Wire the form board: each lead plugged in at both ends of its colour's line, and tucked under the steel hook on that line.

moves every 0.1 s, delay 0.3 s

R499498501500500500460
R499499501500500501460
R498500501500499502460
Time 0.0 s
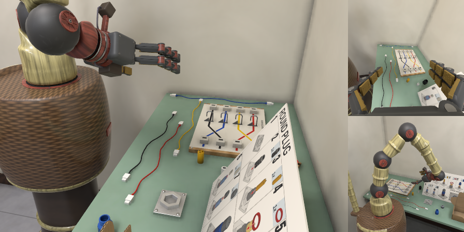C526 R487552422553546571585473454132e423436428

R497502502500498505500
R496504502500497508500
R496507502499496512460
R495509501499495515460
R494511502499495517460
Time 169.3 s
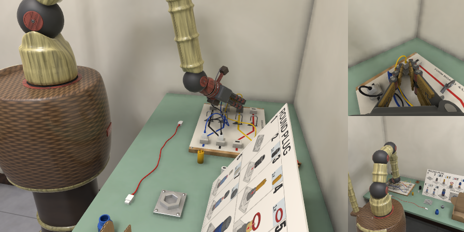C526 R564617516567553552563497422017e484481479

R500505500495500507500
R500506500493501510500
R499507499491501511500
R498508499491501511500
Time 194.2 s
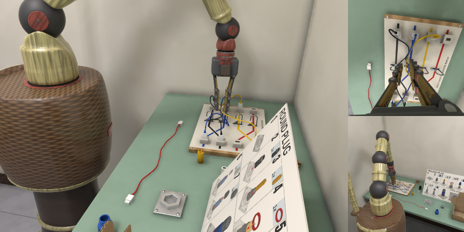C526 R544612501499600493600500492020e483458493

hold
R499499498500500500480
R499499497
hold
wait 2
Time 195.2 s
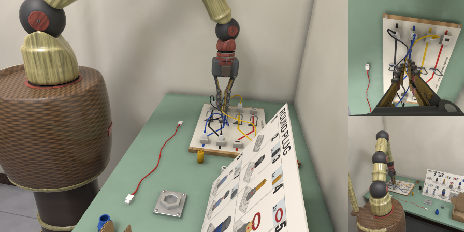C526 R545613501501600494600499492005e483459493

hold
R500499499
hold
hold
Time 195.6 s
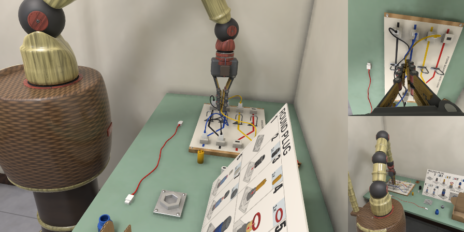C526 R544612500500600493600500492002e483458493

R502497499501501500500
R504495498502502500500
R510493498502505500500
R515492498503507499500
R518495499503508499500
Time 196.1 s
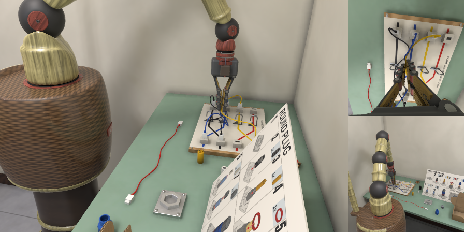C526 R544612500500600493600500491002e483459493

R518499499504507499500
R514502499503506499500
R509501499502504499500
R503500499
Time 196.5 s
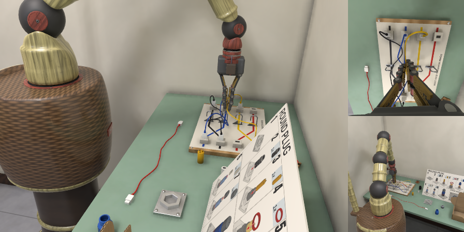C526 R550610500500600497599500483002e485460491

hold
hold
hold
hold
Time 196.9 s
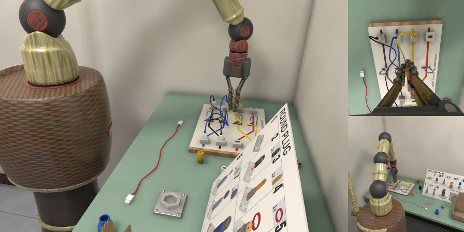C526 R555612500500600500597500477002e487462489

R499499498
hold
R499498498
hold
hold
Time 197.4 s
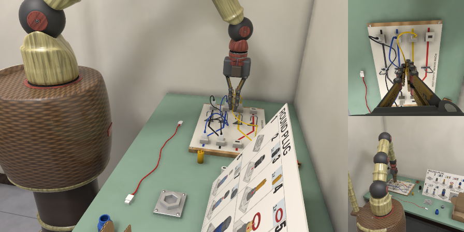C526 R555612500500600500597500477002e487462489

hold
R499502500
R499507500
R499514500
R499519500
R500519500
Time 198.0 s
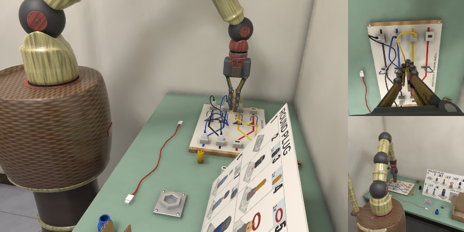C526 R555612499500600500597500477002e487462489

R502516499
R506508498500498500500
R508503497500496500500
R513499496500495499500
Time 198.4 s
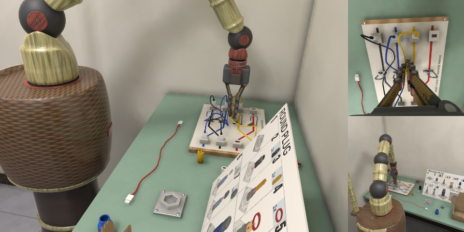C526 R555620500500600500597500477002e491467490

R514498496500495499500
R515499497
R517498499500501500500
R518498499500505500500
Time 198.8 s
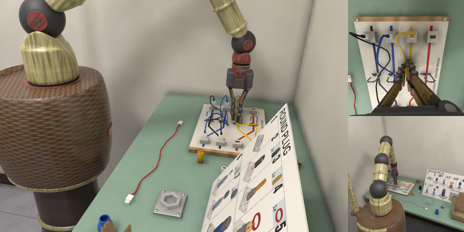C526 R559622499500600500598500481002e493471490

R518498498500508500500
R516498496501509499500
R513499493501508499500
R510498493500506499500
